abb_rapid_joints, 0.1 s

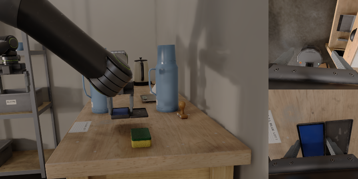R joints 11 45 86 45 -98 0, 456 -499 72, 0 1 -100, 0 -100 -1, 75. L joints 52 -18 60 -7 -110 23, 600 -18 159, 0 0 -100, 0 -100 0, 110. Torso joints 871. Camera -381 -521 315, 98 -4 -18, -5 -100 -5
T_ROB_R: MoveAbsJ [11.4,45.4,85.8,45.5,-97.9,-0.1], vmax, fine, tool0;
T_ROB_R: g_MoveTo 75.3;
T_ROB_L: MoveAbsJ [51.6,-17.9,60.4,-6.8,-110.0,22.6], vmax, fine, tool0;
T_ROB_L: g_MoveTo 110.0;
Set_torso [871.5];

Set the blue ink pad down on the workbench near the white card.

T_ROB_R: MoveAbsJ [15.6,39.0,83.0,38.9,-99.4,-0.5], vmax, fine, tool0;
T_ROB_R: g_MoveTo 70.1;
T_ROB_L: MoveAbsJ [51.6,-18.0,60.5,-6.9,-110.1,22.6], vmax, fine, tool0;
